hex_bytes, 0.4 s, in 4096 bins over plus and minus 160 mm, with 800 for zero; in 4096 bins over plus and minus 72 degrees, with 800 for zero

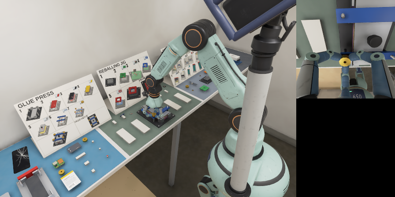R 25 786 887, 0 100 -1, 98 0 21, 20, tips 0 -19 131, 15 8 132, -15 9 132. Base. Camera 839, -1 59 80, 100 1 0

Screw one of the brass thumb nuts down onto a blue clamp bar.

7FD7F98008007FEBA2CFE80079482689786184979E86883C800800800
